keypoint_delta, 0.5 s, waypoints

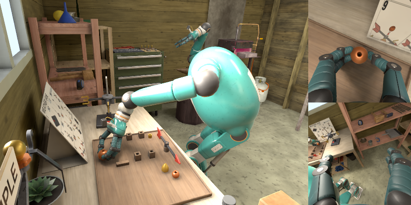R 196 164 1566, -82 50 -29, -21 21 95, 126, tips 0 -75 146, 12 74 147, -12 74 147. L -188 493 676, -43 82 -38, -66 1 75, 33, tips 0 26 145, 12 -23 146, -12 -26 146. Base. Camera 525, 1 37 93, 100 -2 0

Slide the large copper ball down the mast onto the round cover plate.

R500500500 L500459506510500490490500512t500483494i500513496m500513497 B500500500
